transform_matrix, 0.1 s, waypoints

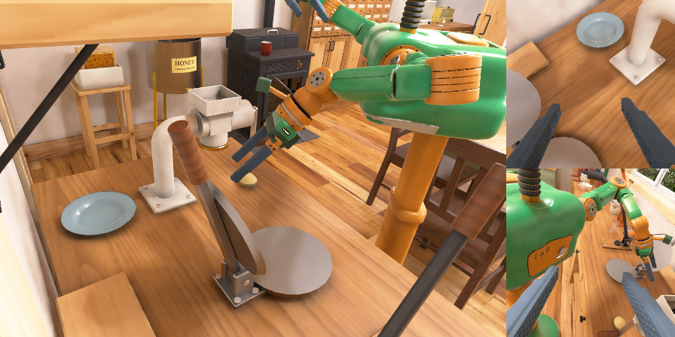R 287 -79 423, -47 77 -42, 81 57 15, 80. L 386 349 181, 63 16 -76, 19 -98 -6, 76. Camera 278 944 545, 11 -85 -52, -98 -17 7
right matrix: -0.360 0.806 -0.470 0.287 0.271 0.572 0.774 -0.079 0.893 0.151 -0.424 0.423; gripper: 0.080
left matrix: 0.751 0.186 0.634 0.386 0.105 -0.981 0.163 0.349 0.652 -0.056 -0.756 0.181; gripper: 0.076

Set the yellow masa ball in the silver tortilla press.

right matrix: -0.360 0.806 -0.470 0.287 0.269 0.572 0.775 -0.078 0.893 0.153 -0.423 0.423
left matrix: 0.762 0.120 0.636 0.385 0.065 -0.992 0.109 0.326 0.644 -0.042 -0.764 0.160
